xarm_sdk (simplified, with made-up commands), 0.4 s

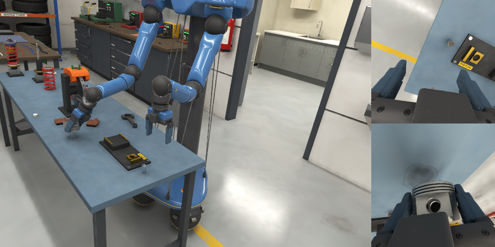R 635 -241 71, 26 -44 -86, 94 30 14, 75. L 592 293 203, 0 0 -100, 0 -100 0, 94. Base. Camera 1404 938 753, -76 -49 -42, -57 81 10
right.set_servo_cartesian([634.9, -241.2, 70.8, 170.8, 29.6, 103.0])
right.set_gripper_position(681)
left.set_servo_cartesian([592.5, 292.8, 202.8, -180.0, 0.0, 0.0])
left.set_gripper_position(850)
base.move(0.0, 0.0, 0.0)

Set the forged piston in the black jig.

right.set_servo_cartesian([617.3, -123.0, 87.0, 165.7, 5.6, 95.1])
right.set_gripper_position(591)
left.set_servo_cartesian([592.6, 292.9, 202.6, -180.0, 0.0, 0.0])
base.move(0.0, 0.1, 0.0)
